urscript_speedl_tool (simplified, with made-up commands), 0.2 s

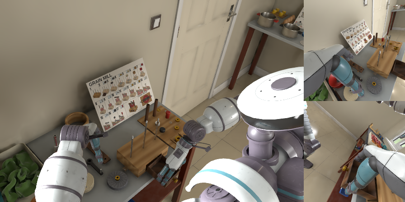R 216 1188 847, -12 99 3, -66 -6 -75, 106, tips 21 -6 153, 29 121 156, 6 119 155. L -126 980 817, 30 95 7, 23 0 -97, 119, tips 21 14 152, 30 -130 154, 6 -130 154. Base. Camera 1992, 7 65 76, 99 -11 0

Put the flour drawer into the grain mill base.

right: speedl(in_tool([-0.016, -0.002, 0.005, 0.00, 0.00, 0.00]), a=5)
right: rq_move(60)
right: set_thumb([0.000, 0.000, 0.000])
right: set_index([0.000, 0.000, 0.000])
right: set_middle([0.000, 0.000, 0.000])
left: speedl(in_tool([0.000, 0.000, 0.000, 0.00, 0.00, 0.00]), a=5)
left: rq_move(0)
left: set_thumb([0.000, 0.000, 0.000])
left: set_index([0.000, 0.000, 0.000])
left: set_middle([0.000, 0.000, 0.000])
set_base([0.000, 0.000, 0.00])
